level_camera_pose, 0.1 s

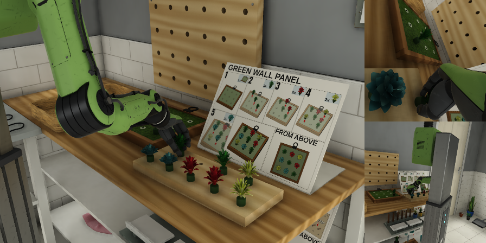R -28 500 1051, 40 92 -3, 16 -4 99, 17, tips 15 27 124, 21 60 126, 4 58 126, -13 57 122. Base. Camera 549, -1 36 93, 100 4 0
R493625513540592497516496599017t500500500i500500500m500500500r500500500 B500500500

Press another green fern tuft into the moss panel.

R493625513540592497516496599001t501511498i500491498m500499499r500494500
